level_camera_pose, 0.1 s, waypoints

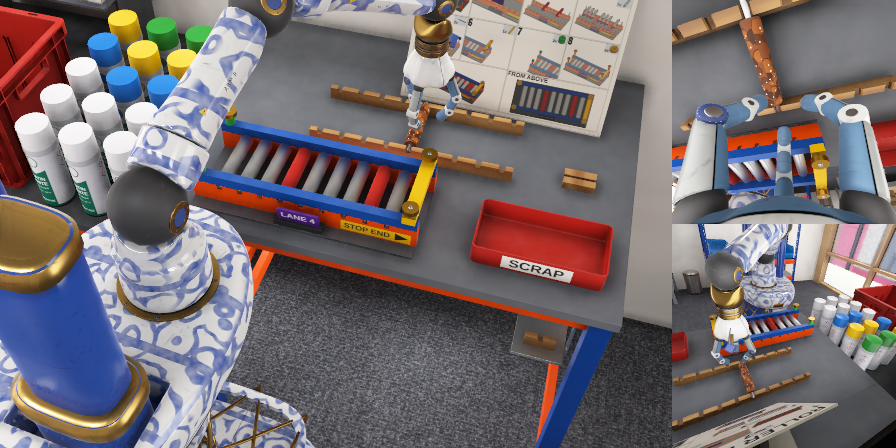R 163 982 1146, 0 100 -1, 48 -1 -88, 44, tips 0 -30 147, 26 15 146, -26 15 146. Base. Camera 1077, -1 75 66, 100 1 0
R541746536500600499548499412044t500500500i500500500m500500500 B500500500

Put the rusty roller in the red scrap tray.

R541752546500600500593500464044
